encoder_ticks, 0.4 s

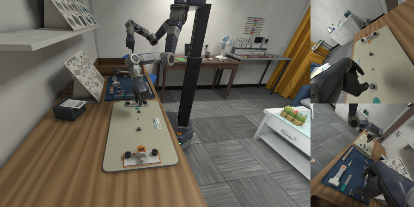R joints 6 49 -44 77 68 -92 -55, 448 54 1047, 0 1 -100, -25 97 1, 15, tips 15 26 124, 15 68 125, 6 43 74, -10 40 66, -21 39 60. L joints 66 33 -18 60 -26 -82 78, 273 681 888, 0 1 -100, 59 -81 0, 13, tips 15 -27 124, 16 -66 125, 7 -44 74, -10 -40 65, -21 -40 59. Torso joints 710. Base. Camera 138 1367 1298, 5 -86 -51, -99 -9 5
2112,2606,1544,2929,2818,999,1422,15,15,26,124,15,68,125,6,43,74,-10,40,66,-21,39,60,2804,2427,1841,2726,1750,1114,2931,13,15,-27,124,16,-66,125,7,-44,74,-10,-40,65,-21,-40,59,710,0,0,2048

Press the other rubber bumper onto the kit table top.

2113,2606,1544,2931,2818,999,1423,15,15,26,124,15,68,125,6,44,74,-10,41,65,-21,39,60,2773,2423,1850,2683,1732,1096,3020,15,15,-26,124,16,-67,125,7,-44,74,-10,-40,65,-21,-40,59,710,0,0,2048
